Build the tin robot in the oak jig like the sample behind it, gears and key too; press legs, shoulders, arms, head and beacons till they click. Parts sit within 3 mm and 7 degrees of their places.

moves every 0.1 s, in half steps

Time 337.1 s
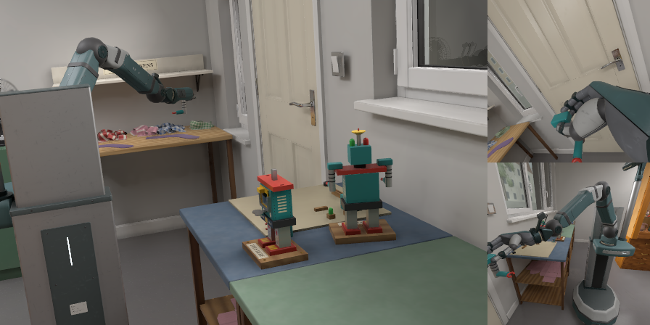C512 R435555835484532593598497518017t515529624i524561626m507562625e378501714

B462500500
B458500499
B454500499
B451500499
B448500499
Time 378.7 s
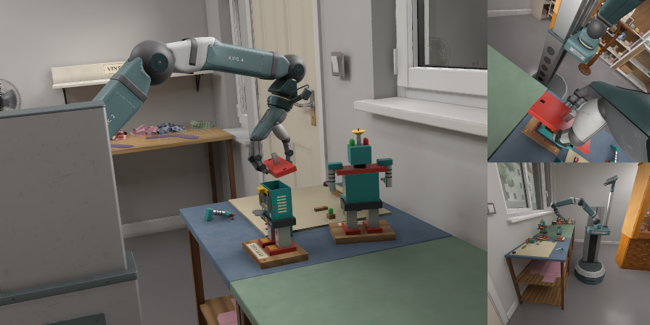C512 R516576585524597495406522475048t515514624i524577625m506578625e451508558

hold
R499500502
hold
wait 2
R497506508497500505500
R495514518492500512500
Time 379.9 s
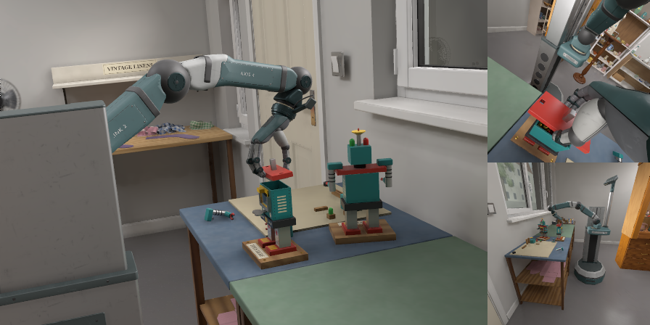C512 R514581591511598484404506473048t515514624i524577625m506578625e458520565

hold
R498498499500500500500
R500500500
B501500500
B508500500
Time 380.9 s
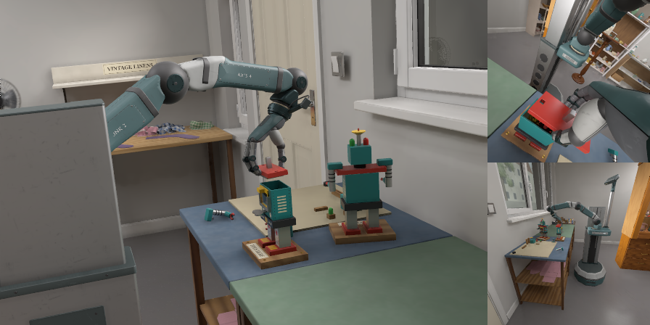C512 R511581598511598484404506473048t515514624i524577625m506578625e456520572

hold
hold
hold
hold
R503502485503500499500
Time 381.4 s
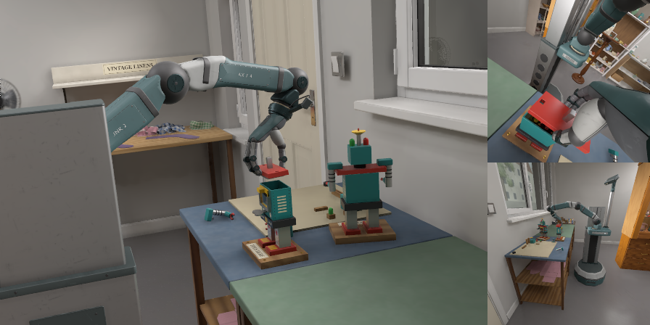C512 R512581597511598484404506473048t515514624i524577625m506578625e456520572

R508504471504500501500
R509504465504500501500
R508504471504500501500
R503502485
hold
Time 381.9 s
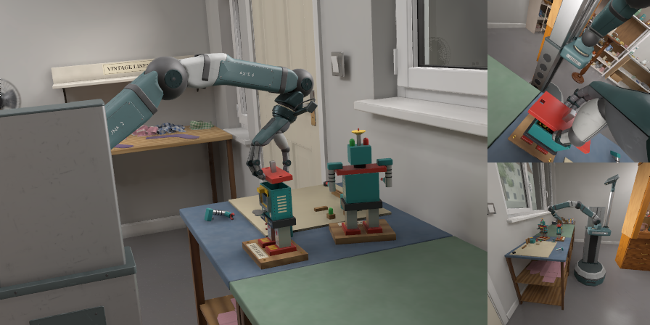C512 R513582590510599488404507474048t515514624i524577625m506578625e456517568

hold
hold
hold
R503510499
R506520499500502500500
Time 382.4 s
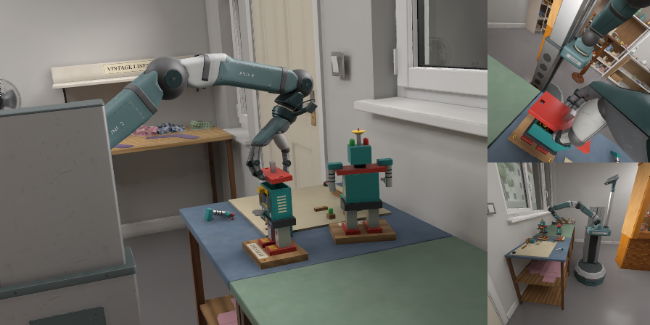C512 R514583591510599488404507474048t515514624i524577625m506578625e456518568

R504518498
R500510500t500517497
R500506500
R500506500
R499504502
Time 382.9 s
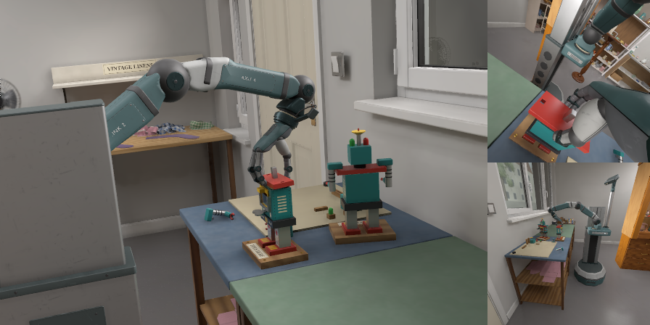C512 R514586590510599487404506474048t514515624i524577625m506578625e457519568

R499502504500500500500
R498502506
hold
R499500502
R499500502500500500500
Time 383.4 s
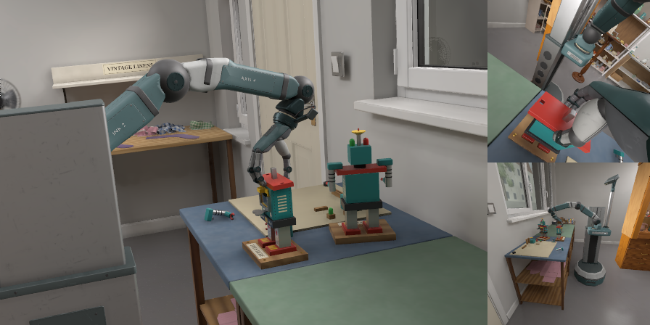C512 R514587591510599487404506474048t514514624i524577625m506578625e457519569

R497502501
R497502498
R495500497
hold
R497502501
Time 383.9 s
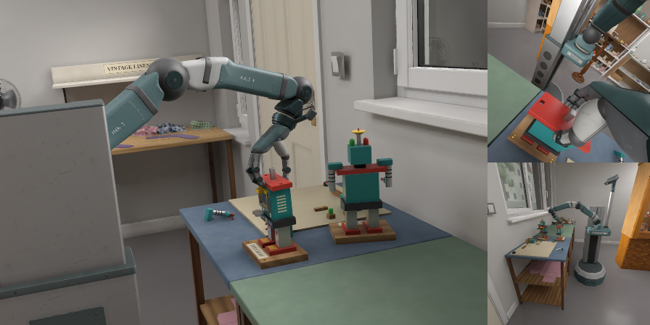C512 R513587591510599487404506474048t514514624i524577625m506578625e456518568

hold
R502502501
R503502499
R503502499t502517498
hold
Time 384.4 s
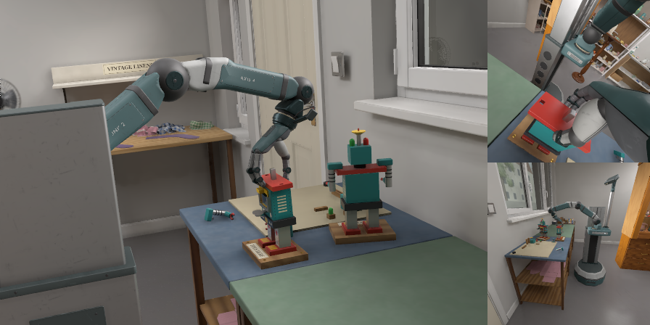C512 R513587591510599487404506474048t514514624i524577625m506577625e457518568

R502502501
hold
hold
hold
Rt501509499i500496500m500496500
Rt499500500i500499500m500499500
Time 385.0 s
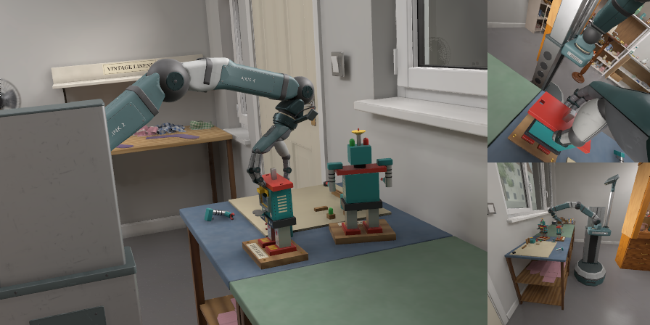C512 R513587591510599487404506474048t515514624i524577625m506577625e457519568

Rt500498500i500502500m500502500
Rt500496500i500504500m500504500
Rt501496500i500507500m500507500
Rm500507501
Rt501499500i500503500m500506501
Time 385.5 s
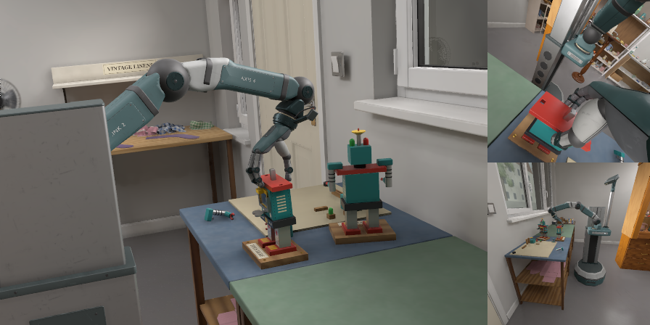C512 R513587591510599487404506474059t515509624i524584625m506583625e457519568

Rm500504501
R499490502m500503500
R499472502
R500460500m500499500
R500462500m500498500
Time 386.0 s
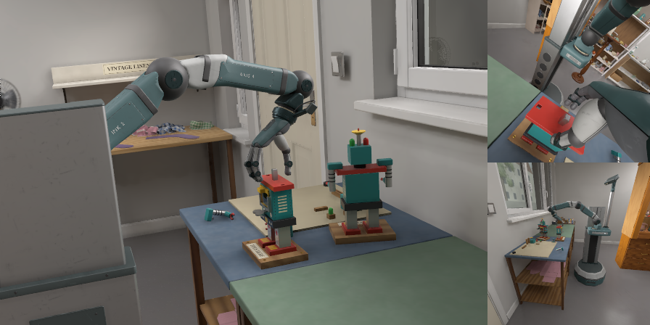C512 R513582591510599487404506474062t515509624i524585626m506587625e456517568

R500474500m500497500
R500488500
hold
hold
R486506520501502488500t500506500i500494500m500494500
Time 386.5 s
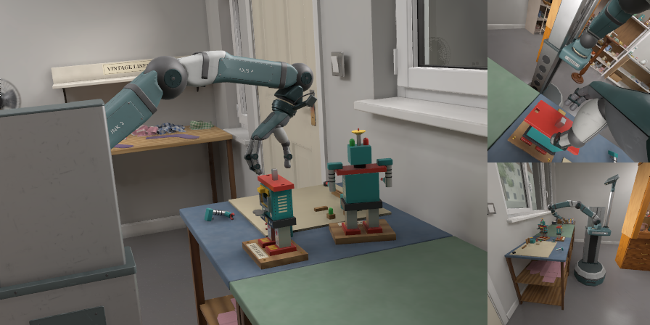C512 R513579591510599487404506474061t515509624i524585625m506584625e456517568

R472512541501504477500t500505500i499498500m500497500
R460514555504506469500t501524497i499489499m500489498
R459518559507508466500t500504500i500495500m500495500
R459518559509510465500t500503500i500495500m500495500
R458518561514510466500t500506500i500495500m500496500
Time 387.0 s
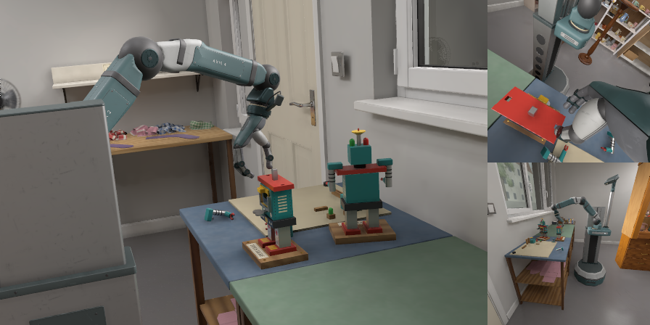C512 R504583606536593490408534482040t516521624i524576625m506575625e441504570

R459518559515510467500t502528492i499486497m500487496
R461520560518512471500t500506499i500496499m500496499
R462520562519512472500t499490501i500503500m500503501
R460520562523512474500i501507502
R460520562524514475500
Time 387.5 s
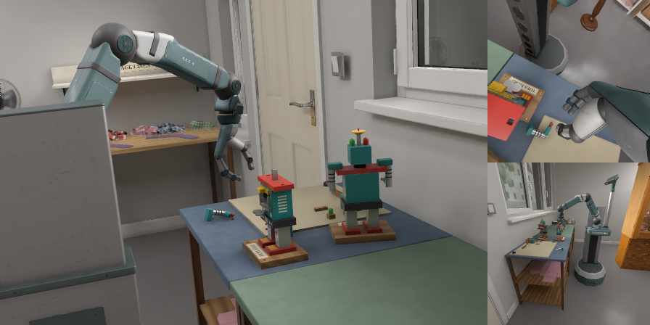C512 R494588624560580500420560500032t515525624i524572625m506572625e427496569

R460520562528514478500t500496501
R459520564529512479500
R459518564531512483500
R459520564532514485500
R460520565532512488500
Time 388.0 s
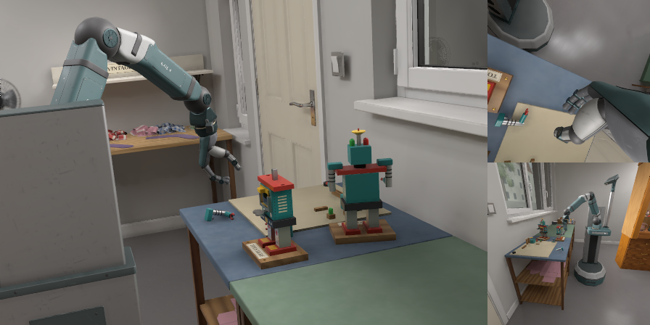C512 R484593641574567511434569528038t515520624i524573626m506573625e419493569

R457520565534512489500
R459520564535512492500
R460520562535510495500
R460520562537510496500
R460518562537510499500
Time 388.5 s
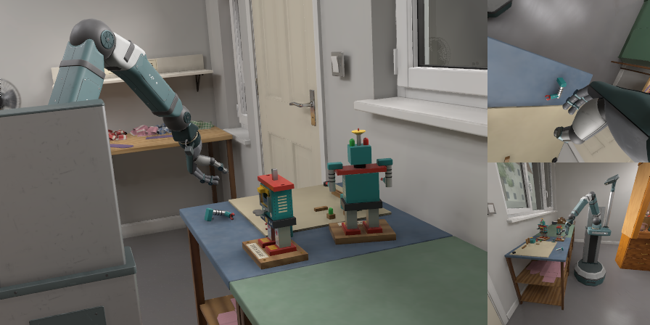C512 R474598658580556522443559557038t515520625i524573626m506573625e416493573

R461518560536508501500
R461520560535508502500
R464518560537508503500
R465520558537506506500
R463520557536506508500
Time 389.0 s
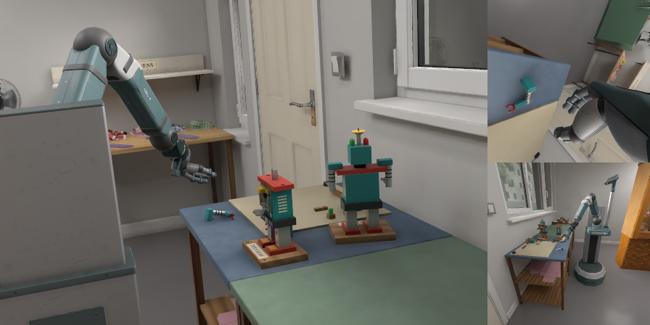C512 R465602674581549533447535578038t515520625i524573626m506573625e415498582

R463518557536504508500
R464520556536502508500
R468536553535502509500
R470550547530502509500
R481554531520500506500
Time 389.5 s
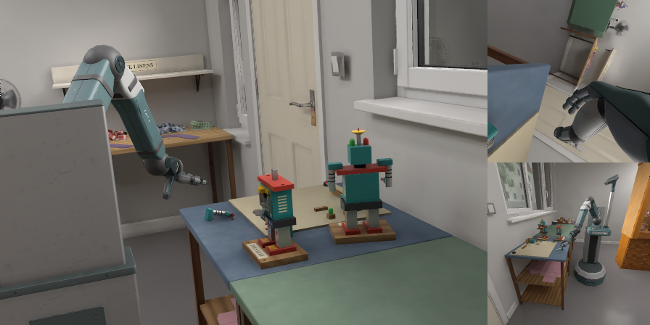C512 R456611688578544545448504586038t515520625i524573626m506573625e416509595

R488548514509500504500
R495528504
R497510501
hold
hold
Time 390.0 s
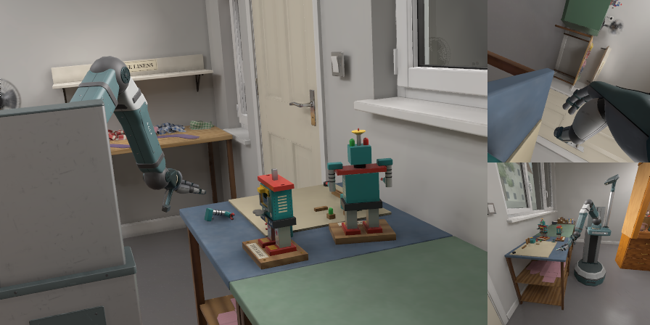C512 R455617690577543547448499586038t515520625i524573626m506573625e417515600

B499500500
B490500500
B475500500
B461500500
B453500500
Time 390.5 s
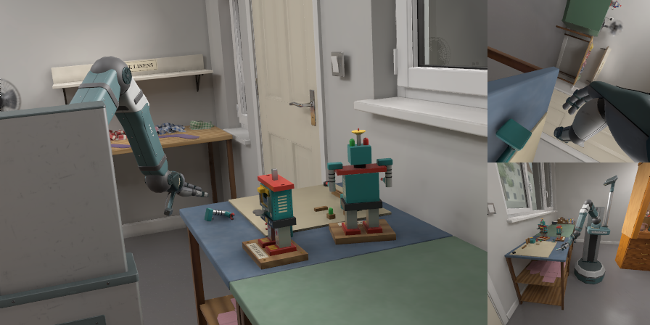C512 R459617679577543547448499586038t515520625i524573626m506573625e419515591

B454500500
B463500500
B479500500
hold
hold
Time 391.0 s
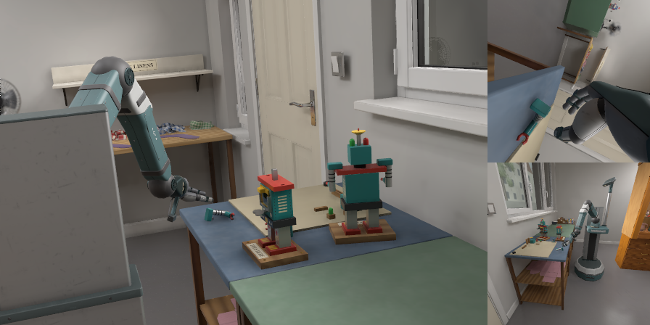C512 R462617666577543547448499586038t515520625i524573626m506573625e424515575

hold
hold
hold
hold
R500524500499500497500
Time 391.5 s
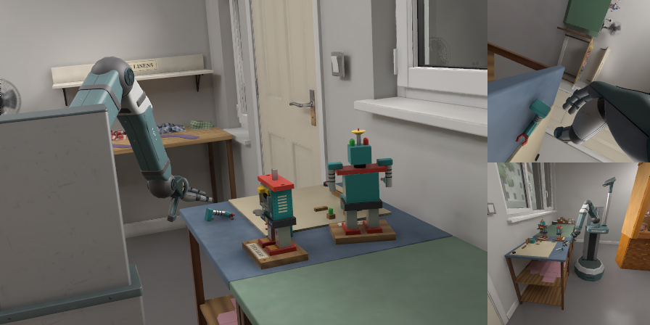C512 R462618666577543547448499586038t515520625i524573626m506573625e424515576

R500546500498498496500
R501554503498498496500
R502548501498498496500
R500540500
R500528500
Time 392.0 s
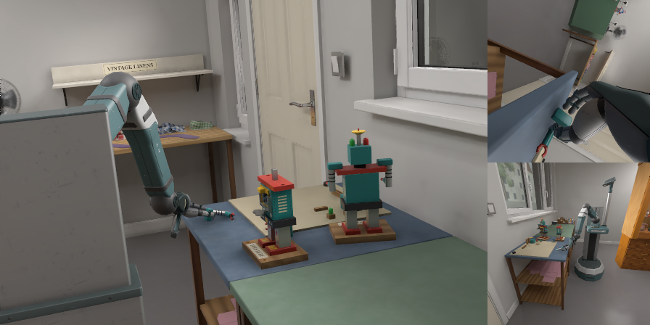C512 R462630666578541547447503585038t515520625i524573626m506573625e426524582

R498516499
hold
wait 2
Rt500506500i500494500m500496501
hold
Rt500506500i500494500m500495500
